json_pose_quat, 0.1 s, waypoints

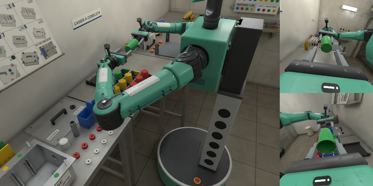R 504 -16 1103, -6 98 -21, 100 6 -1, 58. L 499 106 1108, 4 -100 0, -100 -4 1, 64. Base. Camera -105 993 1618, 40 -68 -61, -88 -48 -4
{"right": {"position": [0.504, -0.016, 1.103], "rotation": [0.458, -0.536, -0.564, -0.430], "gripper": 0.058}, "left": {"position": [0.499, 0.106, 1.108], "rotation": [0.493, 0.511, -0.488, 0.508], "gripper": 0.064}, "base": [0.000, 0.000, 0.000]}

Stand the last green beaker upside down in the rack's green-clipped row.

{"right": {"position": [0.504, -0.017, 1.103], "rotation": [0.456, -0.540, -0.563, -0.429], "gripper": 0.048}, "left": {"position": [0.498, 0.104, 1.108], "rotation": [0.492, 0.514, -0.489, 0.505]}, "base": [0.000, 0.000, -0.001]}
